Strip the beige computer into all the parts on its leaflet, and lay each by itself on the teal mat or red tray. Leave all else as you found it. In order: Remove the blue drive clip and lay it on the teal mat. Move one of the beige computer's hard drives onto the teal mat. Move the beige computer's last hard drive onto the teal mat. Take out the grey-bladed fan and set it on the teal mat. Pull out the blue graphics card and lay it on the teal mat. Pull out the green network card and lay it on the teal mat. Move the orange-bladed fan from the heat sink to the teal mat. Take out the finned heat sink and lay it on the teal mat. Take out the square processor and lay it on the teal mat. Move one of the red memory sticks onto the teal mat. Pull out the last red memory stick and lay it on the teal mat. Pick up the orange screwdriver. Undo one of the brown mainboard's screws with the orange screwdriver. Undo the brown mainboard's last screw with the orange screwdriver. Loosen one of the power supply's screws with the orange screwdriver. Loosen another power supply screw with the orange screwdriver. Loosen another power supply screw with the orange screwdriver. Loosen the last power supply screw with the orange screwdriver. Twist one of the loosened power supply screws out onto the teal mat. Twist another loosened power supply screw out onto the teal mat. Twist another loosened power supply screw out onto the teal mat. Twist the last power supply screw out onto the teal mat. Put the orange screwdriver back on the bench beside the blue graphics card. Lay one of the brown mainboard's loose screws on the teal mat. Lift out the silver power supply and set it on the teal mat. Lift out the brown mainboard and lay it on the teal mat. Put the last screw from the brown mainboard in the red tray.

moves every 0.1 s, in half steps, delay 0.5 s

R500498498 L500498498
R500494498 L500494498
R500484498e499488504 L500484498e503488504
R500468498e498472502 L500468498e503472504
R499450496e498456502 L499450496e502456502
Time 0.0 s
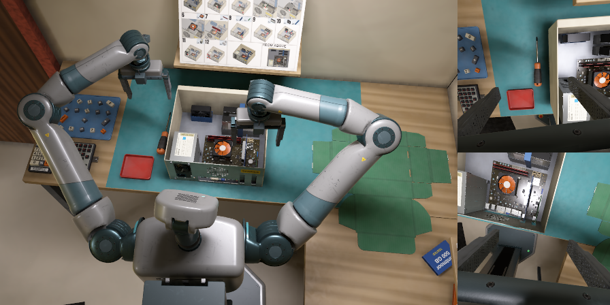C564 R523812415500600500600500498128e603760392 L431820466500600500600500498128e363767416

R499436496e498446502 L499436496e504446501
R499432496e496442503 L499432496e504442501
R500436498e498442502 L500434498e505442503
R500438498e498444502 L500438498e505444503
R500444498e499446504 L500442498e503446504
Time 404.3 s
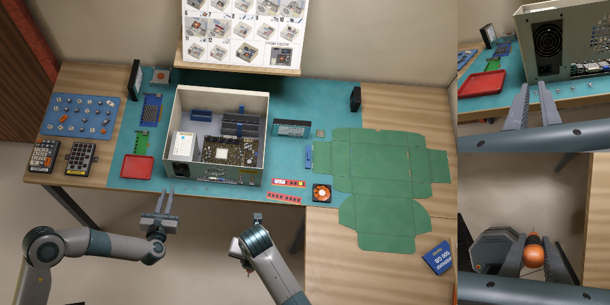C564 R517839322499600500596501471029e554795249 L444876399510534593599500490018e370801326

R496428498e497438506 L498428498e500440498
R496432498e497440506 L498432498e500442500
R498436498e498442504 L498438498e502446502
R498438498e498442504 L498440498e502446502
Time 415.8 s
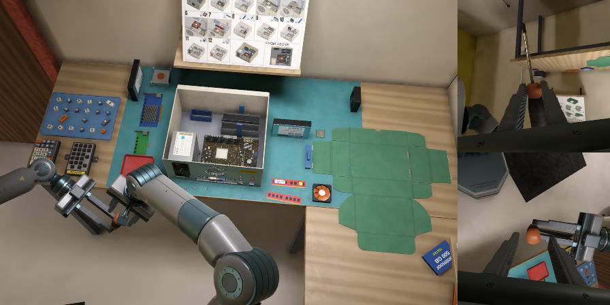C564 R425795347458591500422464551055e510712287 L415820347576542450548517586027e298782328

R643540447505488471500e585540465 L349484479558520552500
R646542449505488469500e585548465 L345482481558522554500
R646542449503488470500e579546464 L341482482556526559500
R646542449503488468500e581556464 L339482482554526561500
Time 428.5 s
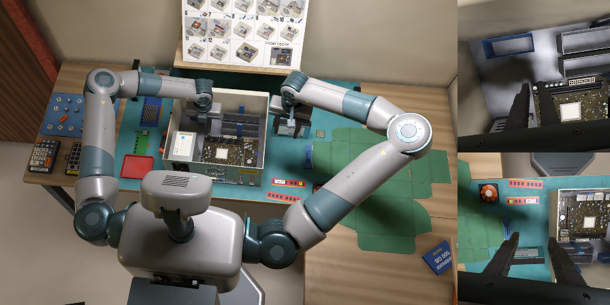C564 R549823430500600500404500528055e613736376 L477880465500600500599500489016e402777443

L498500498
hold
L498500498502500500485
L498498498
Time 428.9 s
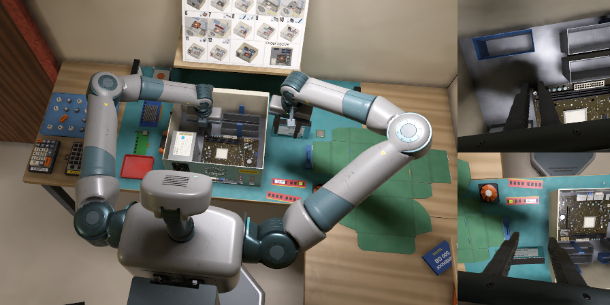C564 R549823430500600500404500528055e613736376 L477886464500600500599500489016e403781443

hold
L496498498
hold
hold
hold
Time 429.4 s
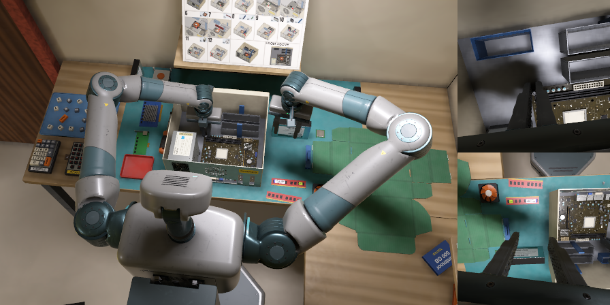C564 R549823430500600500404500528055e613736376 L477887464500600500599500489008e403782444

L496496498
L496494498
L496490498
L496490498
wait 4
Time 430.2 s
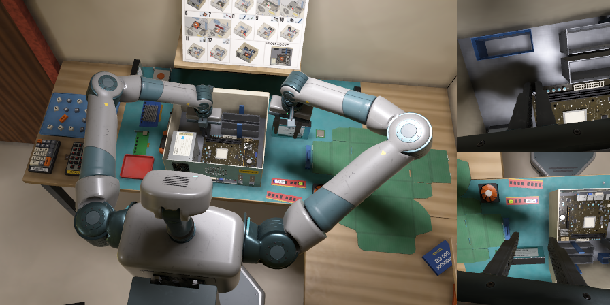C564 R549823430500600500404500528055e613736376 L477886464500600500599500489008e403781443

hold
L498480498
L498458498
L498424498
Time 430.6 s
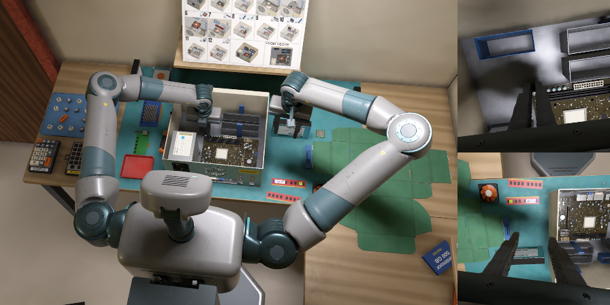C564 R549823430500600500404500528055e612736376 L477885464500600501599500489008e403781443

L496394496e485434494
L490370499502500500500
L480358502506500499500
L462358506514500498500
L443366512522500498500
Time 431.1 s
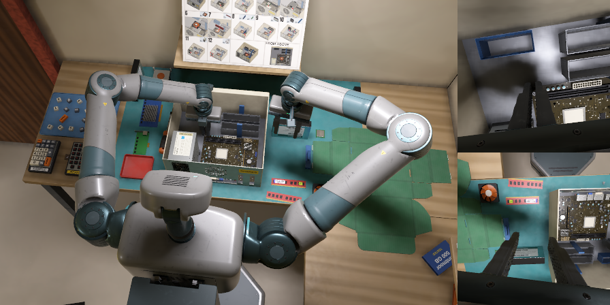C564 R549823430500600500404500528055e613736376 L477883464500600501599500489008e402779443

L415384518528500497500e405418460
L392404524530500497500e388432452
L372432528532500496500
L362458529532500496500
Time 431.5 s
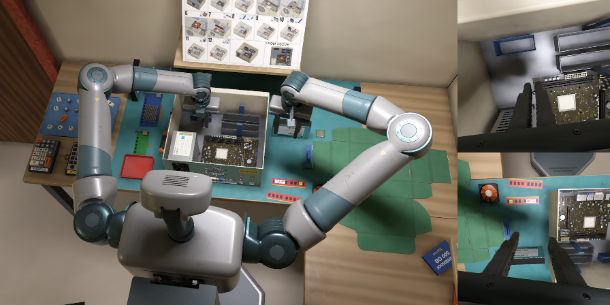C564 R549823430500600500404500528055e613736376 L476865465500600502599500489008e399768442

L357486532532498496500
L355506532532498496500e366522437
L355524532532500496500e372536434
L359538532532500496500
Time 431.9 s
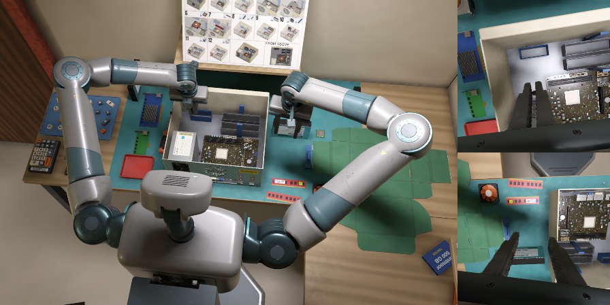C564 R549823430500600500404500528055e613736376 L465846468502599516599500489008e385754436

L365550531532500498500
L368562529532500498500
L376572528528500499500
L382584525524500497500
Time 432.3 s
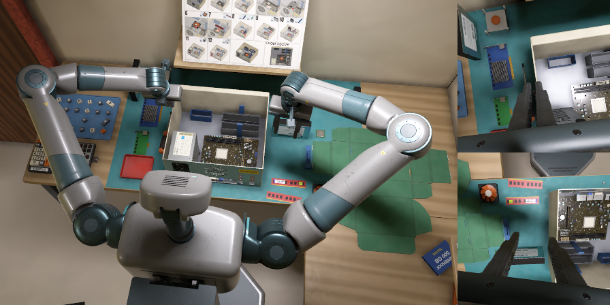C564 R549823430500600500404500528055e613736376 L443842473504594533599500489008e362753427

L392596522
L402608519e451582455
L419618515e469578471
L437622511
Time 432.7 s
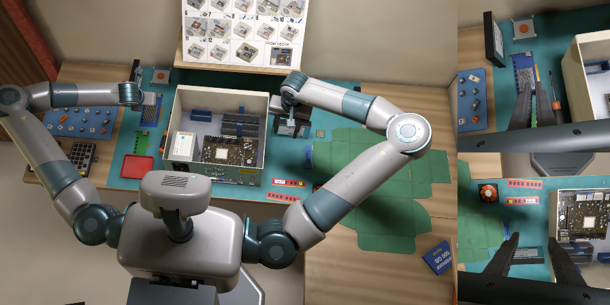C564 R549823430500600500404500528055e613736376 L421849479506587548599500489008e343762415

L458608507
L476586503
L490562499
L498542498
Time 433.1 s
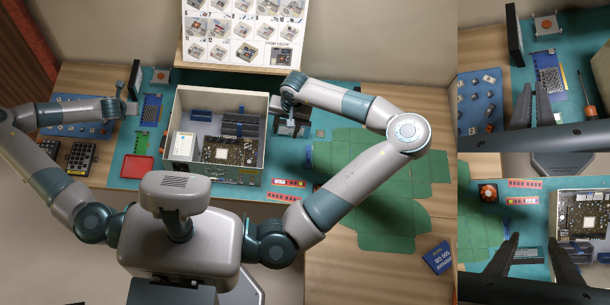C564 R549823430500600500404500528055e613736376 L403864483507582556599500489008e331774406

L502524498
hold
L500502498
hold
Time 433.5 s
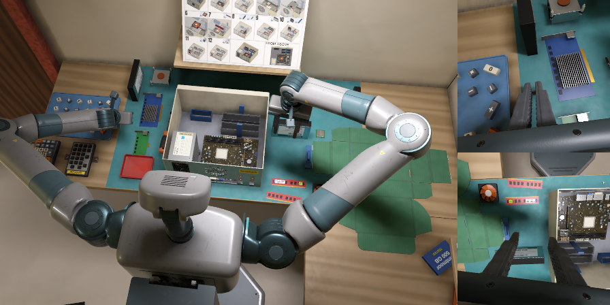C564 R549823430500600500404500528055e613736377 L395882485507582557599500489008e329785404

hold
hold
hold
L502498498
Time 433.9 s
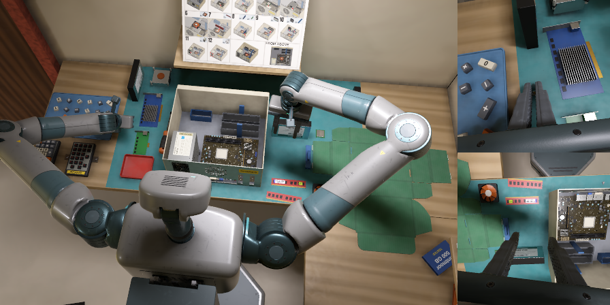C564 R549823430500600500404500528055e613736377 L395887485507582557599500489008e330788405

hold
hold
L502498498500500500510
hold
L502498498
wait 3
R475504497500474500536 L502466498
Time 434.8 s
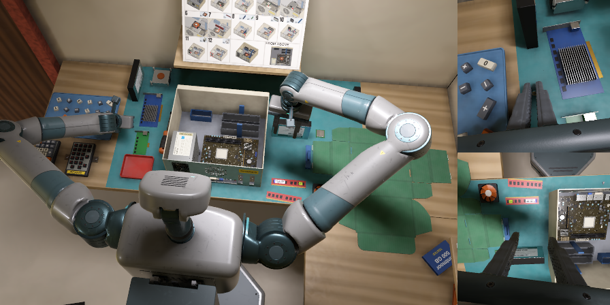C564 R549823430500600500404500528055e613736377 L395887485506582557599500489018e330788405

R449508498500446500500 L500430498
R421514499500418500500e455500561 L500392498e486444483
R403518501500400500500e442502575 L500376498e484436480
R393520500500390500500e434504580 L500376498e486438479
R391522500500386502500e431512582 L500390498e490450481
R389522498500384502500e429516580 L502424496e495466489
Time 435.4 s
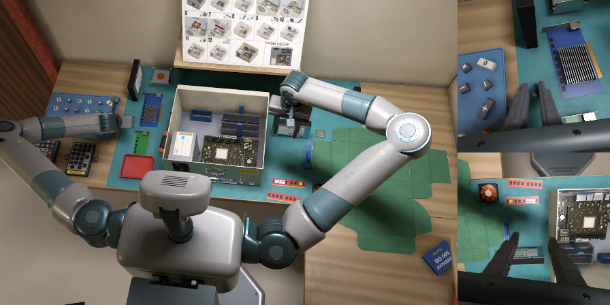C564 R548823430500600500403500526060e612736377 L395887485506582557599500489018e330788405

R389522498500384502500e426520579
R389522498500384502500e422524579
R391522500500384502500e418528576
R391522500500384502500e416532574
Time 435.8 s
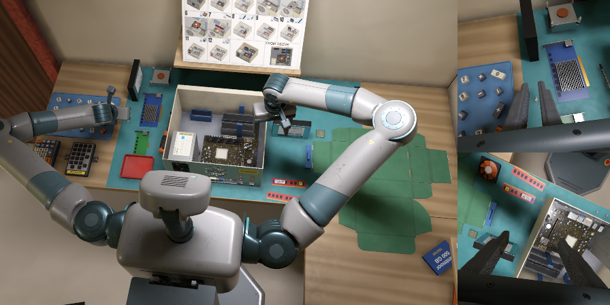C564 R535826430501600500403501477091e604736387 L395869485507582557599500489018e327779401

R391522498500384502500e413530568
R391522498500384502500 L502496498
R391522498500384502500
R391522498500384502500
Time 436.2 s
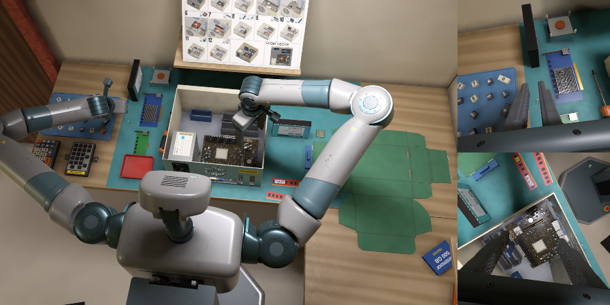C564 R517830430501600500435500424091e592738400 L395860484507582557599500489018e326775399

R391522500500384502500e403540553
R391522500500384502500
R391522500500384502500
R391522498500384502500
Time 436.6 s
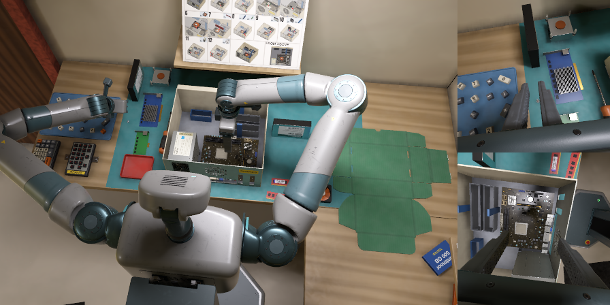C564 R500833431501600500493500400091e578742411 L395860485506582557599500489018e326775399

R393522498502386502500
R403520499502396502500e404536527
R417516497502412502500
R445510498500440500500
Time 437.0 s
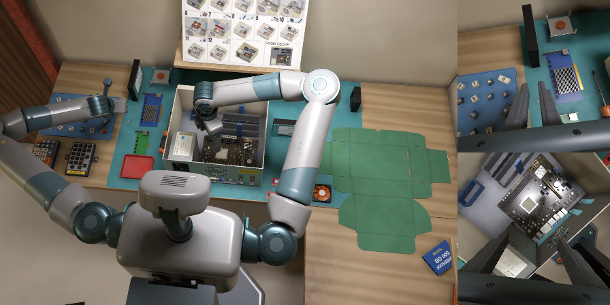C564 R482837431500600500554500416091e563748420 L395860485506582557599500489018e326775399

R472504497
hold
hold
hold
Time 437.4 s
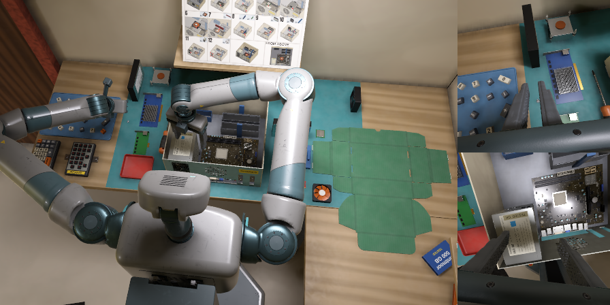C564 R465841432500600500593500463091e548755426 L395860485507582557599500489018e326775399

hold
R502518498502500502500
R502536500
R504548500
